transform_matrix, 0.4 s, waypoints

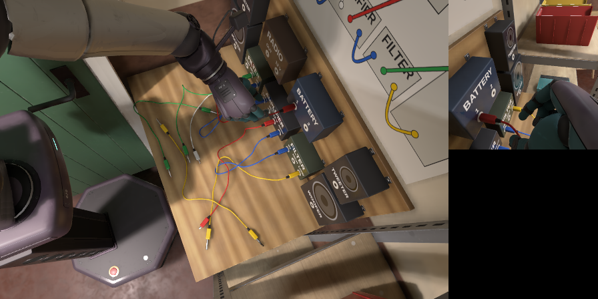R 615 -4 314, 63 -4 -77, -7 -100 0, 12, tips 15 28 124, 15 67 126, 6 44 74, -10 40 66, -22 40 59. Base. Camera 404 -233 892, 15 27 -95, 92 -38 4
matrix: 0.771 -0.070 0.633 0.615 -0.056 -0.998 -0.043 -0.004 0.634 -0.002 -0.773 0.314; gripper: 0.012; thumb: 0.015 0.028 0.124; index: 0.015 0.067 0.126; middle: 0.006 0.044 0.074; ring: -0.010 0.040 0.066; little: -0.022 0.040 0.059
base: 0.000 0.000 0.000

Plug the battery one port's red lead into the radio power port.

matrix: 0.761 0.157 0.629 0.588 0.120 -0.988 0.101 0.112 0.637 -0.001 -0.771 0.211; thumb: 0.015 0.029 0.124; index: 0.015 0.065 0.126; little: -0.021 0.039 0.059
